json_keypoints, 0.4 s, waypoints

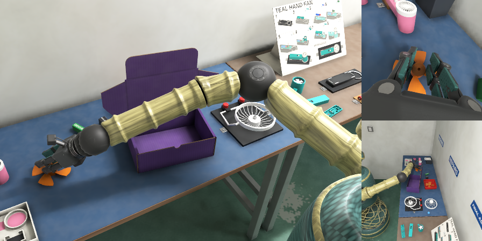R 764 532 50, 53 57 -63, 74 -68 1, 32. Camera -84 554 905, 65 -38 -66, -48 -88 4
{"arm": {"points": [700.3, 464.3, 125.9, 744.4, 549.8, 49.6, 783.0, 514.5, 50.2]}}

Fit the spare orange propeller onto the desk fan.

{"arm": {"points": [683.3, 446.8, 165.3, 731.1, 529.0, 89.0, 762.5, 500.2, 89.5]}}
